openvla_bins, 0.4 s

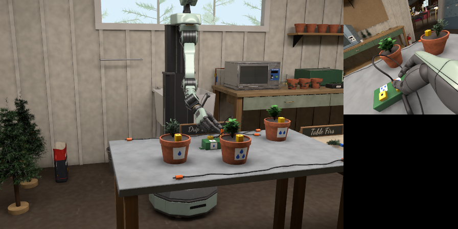R 255 80 1733, 74 65 -16, -39 23 -89, 6, tips 29 39 149, 21 75 151, 8 53 88, -13 49 78. Base. Camera 543, 0 -98 -21

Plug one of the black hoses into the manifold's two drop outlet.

128 128 128 128 128 128 45 127 128 128 128 128 128 128 128 128 128 128 128 128 128 128
